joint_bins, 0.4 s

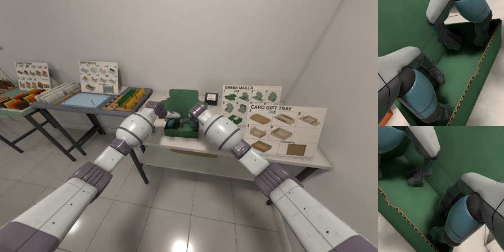R joints 73 14 -51 78 19 -74 30, 871 10 820, 4 -13 -99, 97 23 1, 35, tips 23 30 153, 30 86 154, 5 85 154. L joints 68 24 -34 73 52 -65 -17, 878 150 803, 0 -2 -100, -78 62 -1, 55, tips 23 -22 153, 30 -96 155, 5 -98 155. Torso joints 466. Base. Head 4 42. Camera 201 5 1433, 75 5 -66, 7 -100 0

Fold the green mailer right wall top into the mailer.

128 132 129 131 132 129 125 92 127 128 129 128 128 128 129 130 129 128 128 128 129 128 128 129 132 126 130 127 128 128 128 128 129 127 128 128 128 128 128 128
